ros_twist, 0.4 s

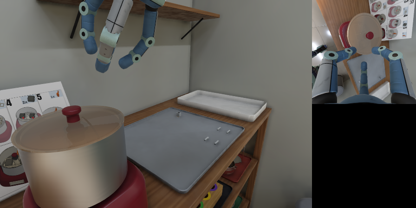R 376 71 371, 50 10 -86, 57 -79 24, 44, tips 0 -30 147, 26 15 147, -26 15 147. Base. Camera 166 258 385, 52 -79 -33, -84 -54 -2

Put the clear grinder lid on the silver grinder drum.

finished: true
